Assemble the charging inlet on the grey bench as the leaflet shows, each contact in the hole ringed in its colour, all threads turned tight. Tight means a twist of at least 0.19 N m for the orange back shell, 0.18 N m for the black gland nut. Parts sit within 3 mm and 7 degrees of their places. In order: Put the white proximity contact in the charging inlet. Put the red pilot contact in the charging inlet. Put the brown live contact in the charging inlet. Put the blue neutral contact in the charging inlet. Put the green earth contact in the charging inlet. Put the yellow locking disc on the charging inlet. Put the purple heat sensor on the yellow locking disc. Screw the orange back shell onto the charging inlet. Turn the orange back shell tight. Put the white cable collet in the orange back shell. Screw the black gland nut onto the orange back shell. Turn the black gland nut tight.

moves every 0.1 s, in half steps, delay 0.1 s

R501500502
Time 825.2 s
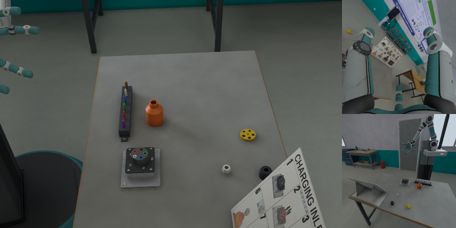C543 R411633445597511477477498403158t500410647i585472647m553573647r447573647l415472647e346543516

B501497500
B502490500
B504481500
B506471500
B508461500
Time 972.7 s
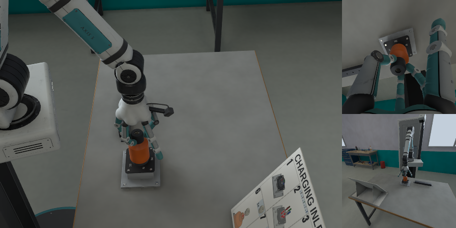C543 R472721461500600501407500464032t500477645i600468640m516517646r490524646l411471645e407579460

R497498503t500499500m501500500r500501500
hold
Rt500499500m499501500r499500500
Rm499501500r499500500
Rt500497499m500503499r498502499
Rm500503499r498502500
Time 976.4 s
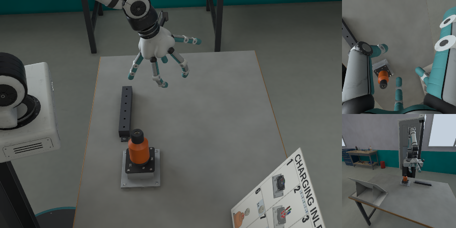C543 R496688496532594511530501405089t500448646i613463629m531542647r469542646l388463629e392578461

done
